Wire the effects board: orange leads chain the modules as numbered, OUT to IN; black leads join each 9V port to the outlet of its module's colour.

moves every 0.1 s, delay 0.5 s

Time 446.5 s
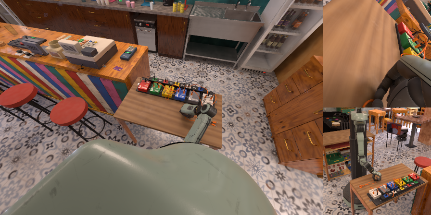C557 R551689358513598517419501559000t522548630i525563631m508553585r487549576e527659267 E538557

R481462506507499495500t501507496i501494497m500501498r500501498
R481462507507500495500t501508495i501493496m500501498r500501498
R480464508507500495500t501507496i501494497r500501498
R479465508507500496500i501495497m500500499r500501498
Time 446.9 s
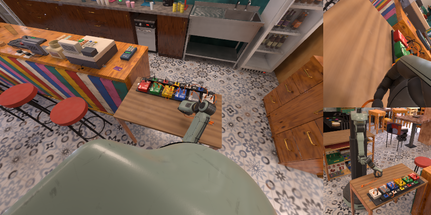C557 R546676359517596523418501557000t522548630i525563631m508553580r487549572e525659267 E538557

R476467509507499496500t501505497i501496498r500501500
R474469510506499496500m500500501r500500501
R472471510505500497500m500500502
R470472511505500497500r500499501
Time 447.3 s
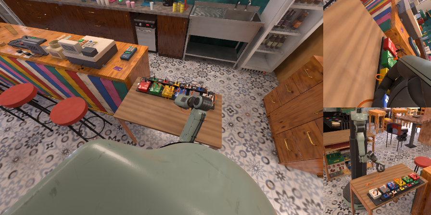C557 R539659362524591534418501557000t522547630i525563631m508554577r487550569e524658269 E538557

R469473511505500497500
R468474512504500497500r500500501
R467477512503500498500
R466480512503499499500
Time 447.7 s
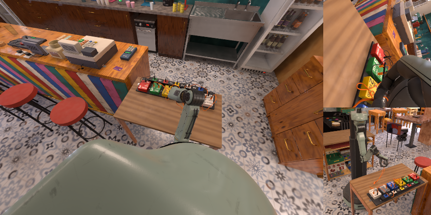C556 R528644366530585543418501557000t522547630i525563631m508554576r487551568e522657275 E538557

R465485513
R463490514500500501500
R461494514499500501500
R460496514498500501500t501506497
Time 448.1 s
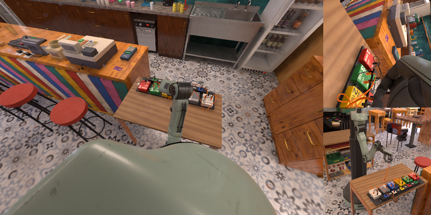C557 R515632372534581548418501557000t522547630i525563631m508554578r487551569e517654284 E538557

R461497514498500502500t500505497
R463497514498499502500t501506497i501495497
R468498512499499502500t501507496m500500499r500500499
R475499509499500502500i501494496r500501498
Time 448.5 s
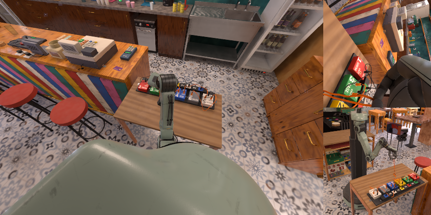C557 R499625377535580550418500557000t522547630i525563631m508554578r487551570e509650292 E538557

R483499505t501508495i501493496m500500498
R489499503t500506497i500495498
Rt500505497i500496498m501500500
Rm500500501r500499501
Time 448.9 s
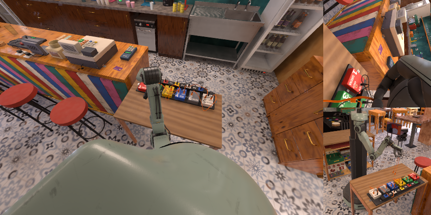C557 R482623383533582547418501557000t522547630i525563631m508554578r487551570e500646298 E538557

Rm500500502
Rr500499502
Rt501505497
hold
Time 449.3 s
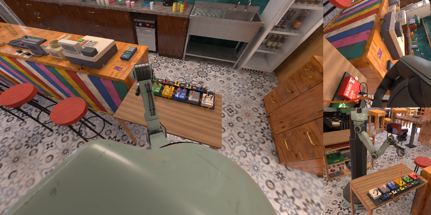C557 R473623386532583546418501557000t522547630i525563631m508554576r487552568e495644300 E538557

hold
hold
hold
hold
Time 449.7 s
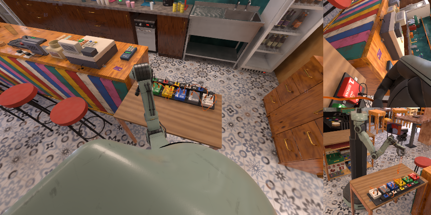C557 R473623386532583546418500557000t522547630i525563631m508554578r487551569e495644300 E538557

hold
hold
hold
hold
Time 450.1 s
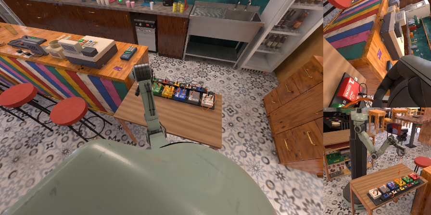C557 R473623386532583546418500557000t522547630i525563631m508554578r487551570e495644300 E538557

hold
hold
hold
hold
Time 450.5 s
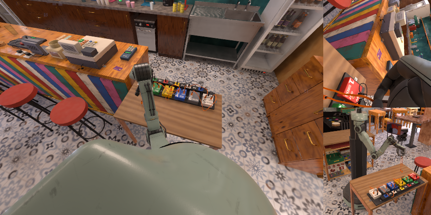C557 R473623386532583546418500557000t522547630i525563631m508554578r487551570e495644300 E538557

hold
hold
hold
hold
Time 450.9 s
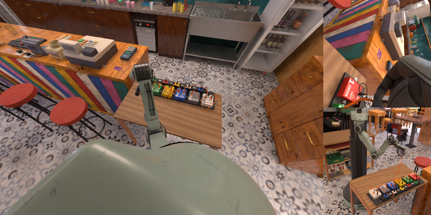C557 R473623386532583546418500557000t522547630i525563631m508554578r487551570e495644300 E538557

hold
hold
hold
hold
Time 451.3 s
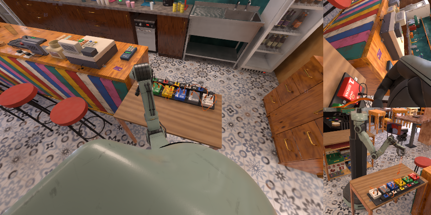C557 R473623386532583546418500557000t522547630i525563631m508554578r487551570e495644300 E538557

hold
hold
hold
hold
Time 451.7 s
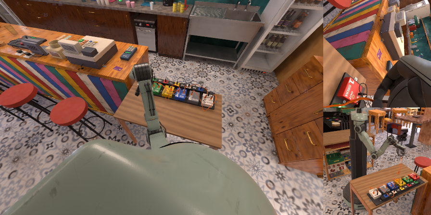C557 R473623386532583546418500557000t522547630i525563631m508554578r487551570e495644300 E538557

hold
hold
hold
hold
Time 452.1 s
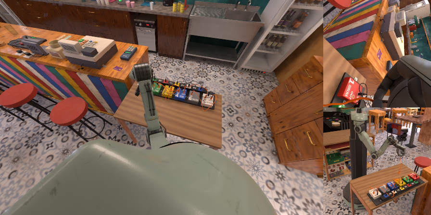C557 R473623386532583546418500557000t522547630i525563631m508554578r487551570e495644300 E538557

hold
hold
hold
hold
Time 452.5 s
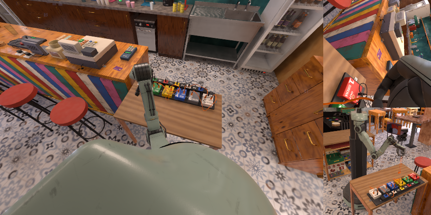C557 R473623386532583546418500557000t522547630i525563631m508554578r487551570e495644300 E538557

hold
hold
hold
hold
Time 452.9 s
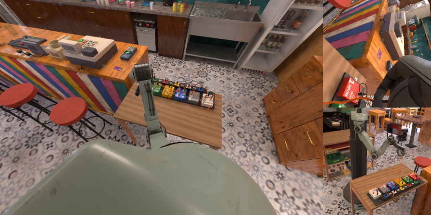C557 R473623386532583546418500557000t522547630i525563631m508554578r487551570e495644300 E538557

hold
R500500500
R501504499499500501500
R504509498497500502500
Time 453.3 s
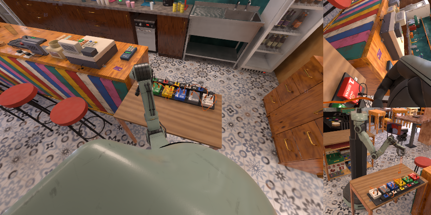C557 R473623386532583546418500557000t522547630i525563631m508554578r487551570e495644300 E538557

R509514494496500503500
R514518490495500503500
R520521485494500504500
R524522482494500504500
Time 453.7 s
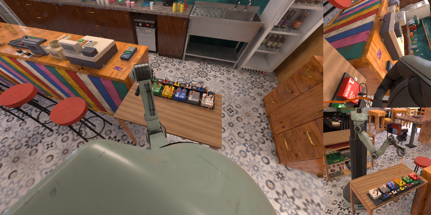C557 R473623386532583546418500557000t522547630i525563631m508554578r487551570e495644300 E538557

R527523481495500504500
R527524481495500503500
R526526481495500503500
R524527482495500503500
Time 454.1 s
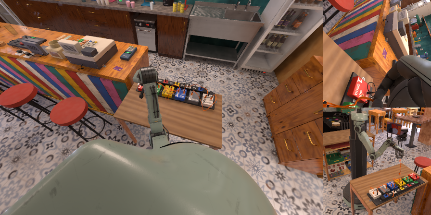C557 R477630383528587540418500557000t522547630i525563631m508554578r487551570e499646297 E538557

R523529483494500503500
R522531484494500504500
R520532486494500504500
R518533487493500504500
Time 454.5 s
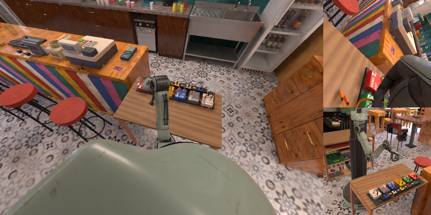C557 R489641374523591533418500557000t522547630i525563631m508554578r487551570e507652288 E538557

R518534487492500505500
R518535487492501505500
R518535488492501505500
R518534488492500506500t501506497
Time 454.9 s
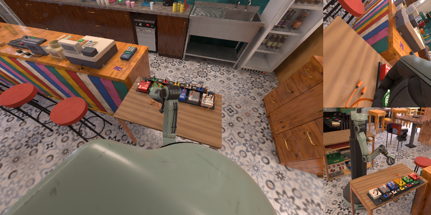C557 R499655366517595526418500557000t522547630i525563631m508554578r487551570e513657277 E538557

R517533487491500506500
R517532488490500506500i501495497r500500499
R515528490491500506500t501507496i501494497m500500499r500501498
R512522492493500505500i501495497m500500498
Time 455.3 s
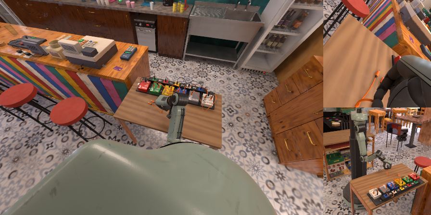C557 R506670360510598514418500557000t522547630i525563631m508554578r487551570e516659269 E538557

R508514495495500503500t501506497
R504508497496500502500t501505497i501496498m499500500
Rm500500501r500499501
R501501500m500500502
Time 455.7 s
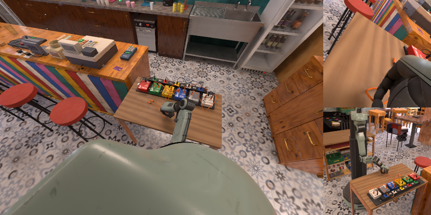C557 R514685354500600500418500557000t522547630i525563631m508554578r487551569e518660265 E538557

R501500500
Rr500500501
hold
hold
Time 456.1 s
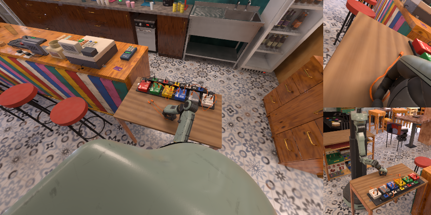C557 R516690352495600493418500557000t522547630i525563631m508554577r487552568e520660266 E538557

R500499500t500497506i498505506m500499503r500499503
R500498500t499479515i495524516m500500507r500499506
R500496500t500466517i495540518m500499505r500497508
R500498499t493462513i495540513m500500503r500499507
R500503499t495463507i497538506m500499506
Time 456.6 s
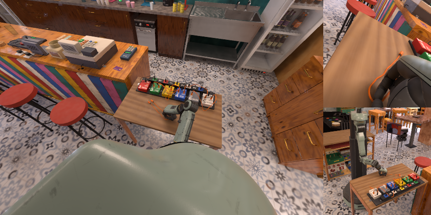C557 R517690352495600493418500557000t522547630i525563631m508554578r487551570e520660266 E538557

R500505500t499471501i498532500
R500504500t502474499
R501501499t501481498i500497500
R501498498t500494499i500495501
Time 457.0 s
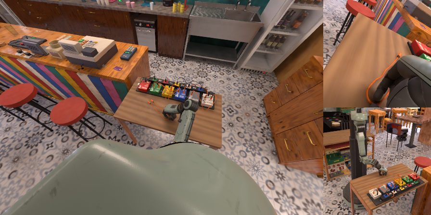C556 R517688353495600494418500557009t522536642i522575644m508553584r487549575e520659267 E538557

R500498499t499512502i500490502m500500498r500500499
Rt500520502i501489501m500499496r500500496
Rt500506501i500496500m500501500r500500501
Rt500501500i500499500m500501502
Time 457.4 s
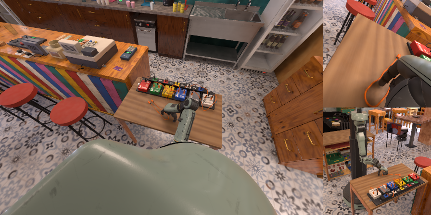C557 R517686352496600493418501557065t519500648i519617649m508552590r487549579e520659267 E538557

Rt500498500
Rt500506500i500495500m500500499r500500499
Rt500500499i500501500m499500500r500499500
Rt500502500i500501500
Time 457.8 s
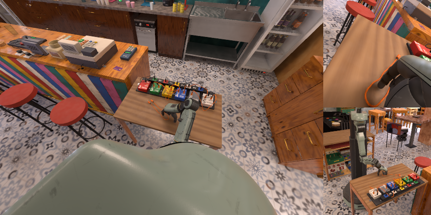C557 R517686352495600493418500557056t519504649i520606651m508552588r487549578e520659267 E538557

R500499500m500500501r500500501
R500498500t500501500
R500497500
R500494500
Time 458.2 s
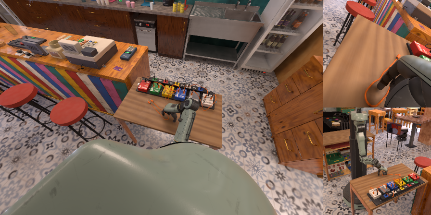C557 R517686352495600493418500557053t519506649i520604650m508553589r487549580e520659267 E538557

R500490500
R500491500
R500494500
R500496500
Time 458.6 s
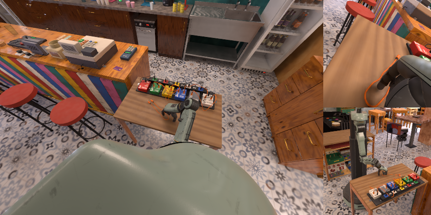C557 R517685352495600493418500557052t519508649i520605650m508553589r487548580e520659267 E538557

hold
R500500500
hold
R500500500t500502500i500501499
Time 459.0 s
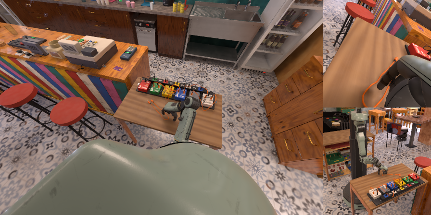C557 R517682352495600493418500557052t519508649i520605650m508553589r487548580e521659268 E538557

R500496500t500504498i500497499
R499491501t501508492i500494495
R498487504499504501500t502511484i500491489
R495486509498508501500t502510483i501491485
R491489517497515503500t501508488i502491486
R487494524496522504500t501508495i502491492
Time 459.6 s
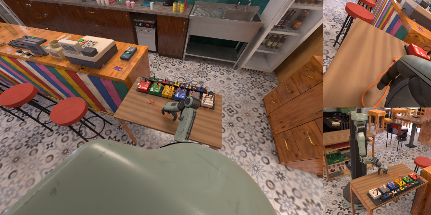C557 R517681352495600493418500557052t519508649i520605650m508553589r487548580e521659269 E538557

R485499528495526505500i502490496
R483501529496527507500t500505500i501491499
R483502529497528507500t500506500
R484502529498529507500t500498499i500497499m500500499r500500499
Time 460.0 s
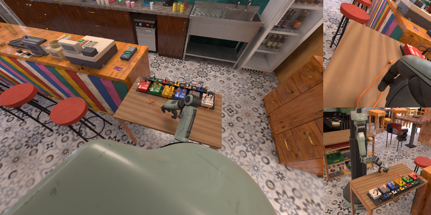C557 R515676354494599492421501562033t521521634i520594639m508553589r487548580e521658271 E538557

R483501529499528507500t500497500i500499500m500499500
R483502528500528508500t501500500m500500501
R484502527501527508500t500503500m500500501
R485502525501525507500
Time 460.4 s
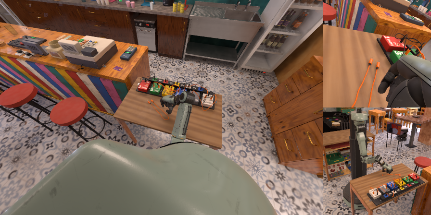C557 R508675365482598488449501586020t522529629i523582630m508553589r487548580e519657274 E538557

R488501518501519505500t500502499i500497499m500500499
R492501511501513503500t500502500i500501500m500500499
R497501505501507501500i500501500m499500500
R499500502m500500501
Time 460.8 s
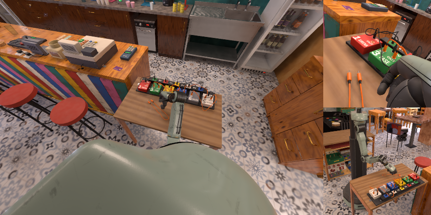C557 R500675378468595496489501599018t522528629i523579630m508552589r487548579e516658274 E538557

hold
hold
R497503501
R493507503500499500500
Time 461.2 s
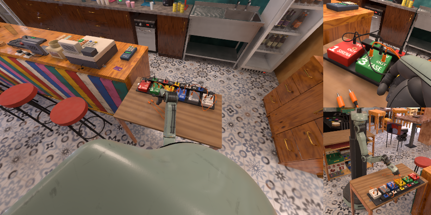C557 R495675387461592507518501598014t522532628i523578630m508552589r487548579e513658274 E538557

R486511507500498500500
R481515510500498501500
R479518510500498501500
R480518509501497500500
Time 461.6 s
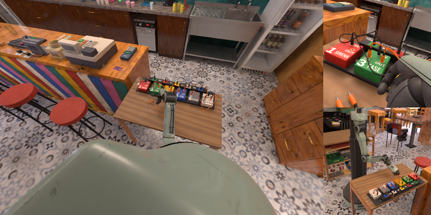C557 R494675388461592508520500598014t522533629i523580630m508552590r487548579e512658273 E538557

R485515507
R490514504
R496512502
R500510500500500500500
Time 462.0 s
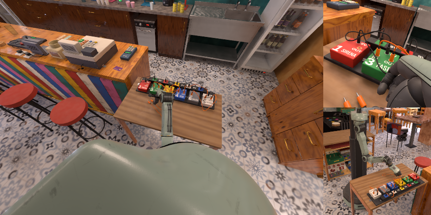C557 R488681391460591506517501598014t522533629i523580630m508552590r487548579e511657275 E538557

R500507500
R500504500
R500502500
hold
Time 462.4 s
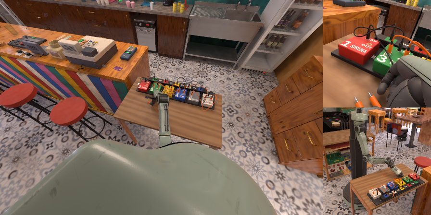C557 R481688394460591506515500599014t522533629i523580630m508552590r487548579e509657276 E538557

hold
hold
Rt500502500i500498500
Rt500505500i501495500
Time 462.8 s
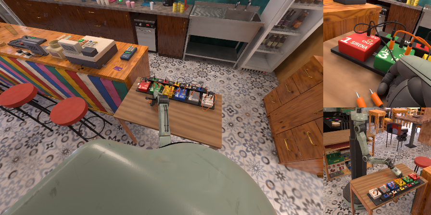C557 R481691394460591506515500599014t522533629i523580630m508552590r487548579e509657276 E538557

hold
Ri501495500
Ri500495500
Rt500501500i500495500
Rt500502500i500495500
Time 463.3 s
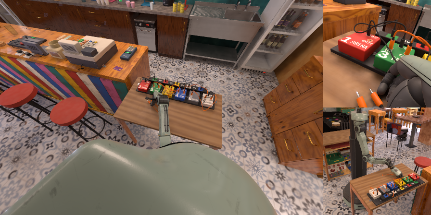C557 R482691394460591506515500599013t522534629i523579630m508552590r487548579e509657276 E538557

Rt500503500i501495500
Rt500499500i500499500
Rt500503498i501497498m500500499
Rt500506497i501494497m500499496r500500497
